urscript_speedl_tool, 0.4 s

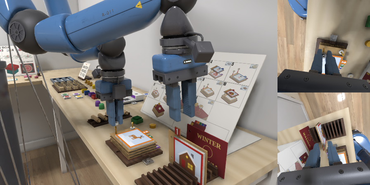R 86 150 396, 9 99 5, -91 10 -40, 24. L -74 237 567, 1 100 0, 86 0 51, 14. Base. Camera 317, 0 26 97, 100 2 0

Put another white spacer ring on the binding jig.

speedl(in_tool([0.000, 0.000, 0.000, 0.00, 0.00, 0.00]), a=5) # right
rq_move(191) # right
speedl(in_tool([0.006, -0.001, 0.019, 0.00, 0.00, 0.00]), a=5) # left
rq_move(222) # left
set_base([0.000, 0.000, 0.000])
